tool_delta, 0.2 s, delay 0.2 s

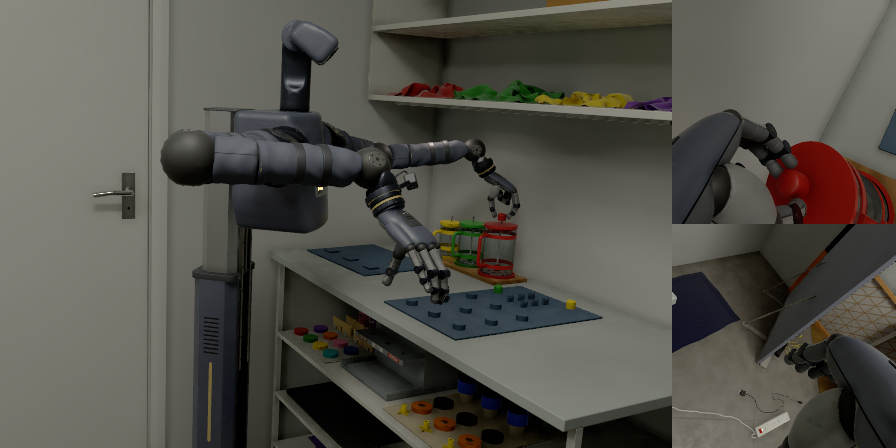R 153 324 1170, 0 100 0, 74 0 -67, 96, tips 15 -12 123, 21 106 124, 4 106 125, -13 107 122, -28 104 102. L 546 354 2192, 0 100 0, -100 0 9, 27, tips 15 -26 123, 24 -67 124, 6 -68 125, -10 -43 57, -22 -42 52. Base. Camera 565, 1 19 98, 100 -5 0

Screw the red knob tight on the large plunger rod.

R500501501 L501499501500500415502t500501501i500498501m501499500r500501507l501502505 B500500500
